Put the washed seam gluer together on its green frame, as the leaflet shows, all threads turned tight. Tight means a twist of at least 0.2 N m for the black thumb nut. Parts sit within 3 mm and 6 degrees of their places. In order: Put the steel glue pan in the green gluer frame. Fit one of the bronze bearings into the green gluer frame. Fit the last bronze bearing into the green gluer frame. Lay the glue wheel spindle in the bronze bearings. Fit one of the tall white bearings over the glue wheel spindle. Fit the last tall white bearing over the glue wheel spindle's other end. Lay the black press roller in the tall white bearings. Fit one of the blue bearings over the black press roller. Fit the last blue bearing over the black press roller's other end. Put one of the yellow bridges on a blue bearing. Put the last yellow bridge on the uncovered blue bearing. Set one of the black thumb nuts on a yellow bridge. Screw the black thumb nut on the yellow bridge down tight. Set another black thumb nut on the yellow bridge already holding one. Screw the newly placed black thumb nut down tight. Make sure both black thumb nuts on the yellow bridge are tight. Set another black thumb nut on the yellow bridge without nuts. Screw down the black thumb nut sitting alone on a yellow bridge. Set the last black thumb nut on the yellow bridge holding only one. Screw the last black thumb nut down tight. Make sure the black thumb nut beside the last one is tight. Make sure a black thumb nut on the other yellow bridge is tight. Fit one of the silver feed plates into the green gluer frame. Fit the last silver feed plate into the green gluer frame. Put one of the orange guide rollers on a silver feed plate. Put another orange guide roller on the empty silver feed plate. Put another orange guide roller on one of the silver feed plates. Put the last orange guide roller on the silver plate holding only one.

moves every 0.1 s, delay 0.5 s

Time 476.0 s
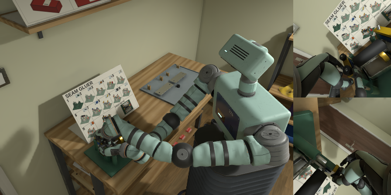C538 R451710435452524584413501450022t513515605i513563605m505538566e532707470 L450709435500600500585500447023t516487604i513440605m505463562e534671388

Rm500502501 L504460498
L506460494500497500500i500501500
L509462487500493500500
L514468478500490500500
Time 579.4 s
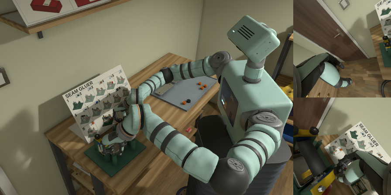C538 R465709474500600500412500547017t509524604i521552605m507555605e528673526 L470661382500600500600500504021t513484604i513438605m505463562e549622332

Rt500499500m501501500
Rt500498500i500501500m501502500
Rt500498500i500502500m500502500
Rt501495500i500505500m500505500
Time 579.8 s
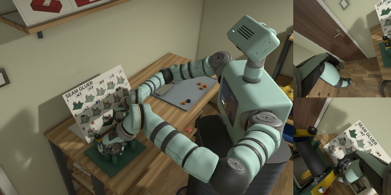C538 R465709474500600501412500547017t509524604i521553605m506555605e527673526 L471661382500600500600500504021t513484604i513438605m505463562e549622332

Rt502496500i499506499m499503499
Rt503498501i498504500m499502500
hold
R501498501500499500500t502500500
R501499501500487500500
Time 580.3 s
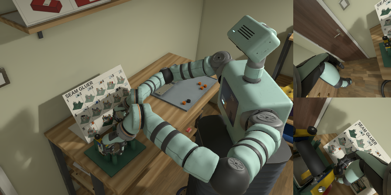C538 R466709474500600500412500548025t509520604i522557605m507559606e527673526 L471661382500600500600500504021t513484604i513438605m505463562e549622332

R501499501499472500500t501500500
R501499501499466501500
R501498501500467501500
R501498501500478500500
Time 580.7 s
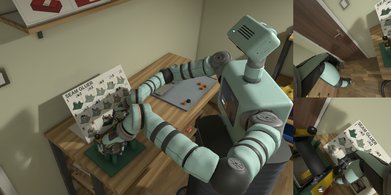C538 R466709474500600500412500547030t512518605i520561605m506561606e527673526 L471661382500600500600500504021t513484604i513438605m505463562e549622332

hold
hold
Rt500502500i500498500m500497500
Rt500505500i500495500m500494500
